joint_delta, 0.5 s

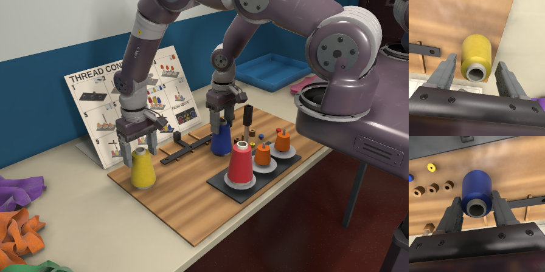R joints -31 55 33 61 0 31 30, 455 48 106, 0 0 -100, -1 100 0, 51. L joints 17 63 14 75 0 27 -18, 501 325 105, 0 -1 -100, 0 100 -1, 70. Torso joints 861. Base. Camera -178 746 656, 61 -59 -53, -70 -71 0

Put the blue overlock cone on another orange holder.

R516388531590501491483494 L499497501503500498501500 B500500500
